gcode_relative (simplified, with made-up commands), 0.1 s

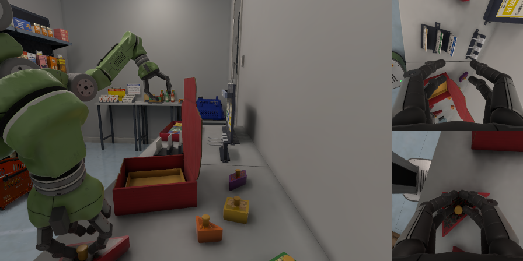R 376 -102 814, -5 37 -93, 99 12 0, 0, tips 18 -6 147, 18 10 146, -18 17 147, -18 -15 147. L 524 504 1028, 50 -19 -85, 87 3 50, 46, tips 18 31 146, 18 -31 146, -18 -31 146, -18 31 146. Base. Camera 518 -447 1083, 16 96 -23, 99 -16 1

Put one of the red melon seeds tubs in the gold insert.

T1 M100 (index) 0.0 1.6 -0.7
T1 M100 (middle) 0.0 -3.1 -0.6
T1 M100 (ring) 0.0 2.6 -1.1
